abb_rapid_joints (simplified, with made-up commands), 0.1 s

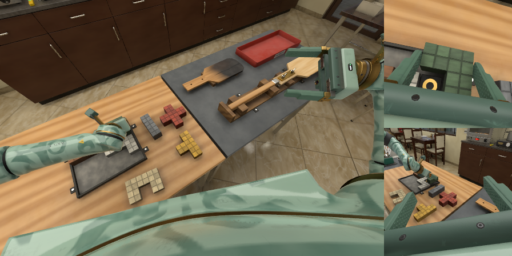R joints -5 42 37 118 -84 93 -96, 367 -322 339, 42 90 -12, 89 -38 27, 110. L joints 62 44 -96 113 38 -101 -43, 496 243 65, 70 28 -65, 37 -93 -1, 82. Torso joints 375. Base. Camera 119 -14 576, 50 -10 -86, -20 -98 0
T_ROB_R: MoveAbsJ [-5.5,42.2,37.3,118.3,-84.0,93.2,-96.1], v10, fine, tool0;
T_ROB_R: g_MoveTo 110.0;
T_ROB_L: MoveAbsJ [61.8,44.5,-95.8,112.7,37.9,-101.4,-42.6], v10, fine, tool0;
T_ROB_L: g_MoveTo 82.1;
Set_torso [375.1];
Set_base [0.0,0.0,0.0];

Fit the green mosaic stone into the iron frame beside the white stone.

T_ROB_R: MoveAbsJ [-5.6,42.2,37.3,118.4,-84.0,93.3,-96.2], v10, fine, tool0;
T_ROB_L: MoveAbsJ [61.4,44.3,-96.1,112.0,37.0,-100.7,-42.4], v30, fine, tool0;
T_ROB_L: g_MoveTo 66.7;
Set_base [0.1,0.0,0.0];
